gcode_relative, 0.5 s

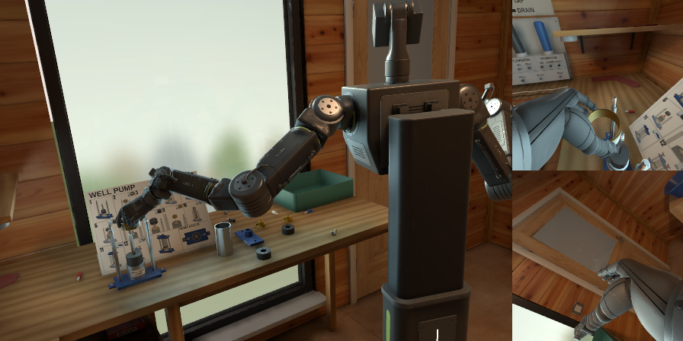R 399 -432 461, 75 65 12, 66 -74 -16, 81, tips 13 -10 103, 18 89 104, 3 90 105, -11 90 102, -24 88 86. L 225 796 219, 54 28 -80, 47 -89 1, 37, tips 13 -5 105, 13 -71 106, 5 -38 53, -9 -36 47, -18 -35 43. Base. Camera -973 601 656, 95 -17 -26, -20 -98 -8

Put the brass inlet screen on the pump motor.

T2 G91 G1 X32.9 Y10.7 Z-16.2 A0.0 B0.0 C0.0 S21.7
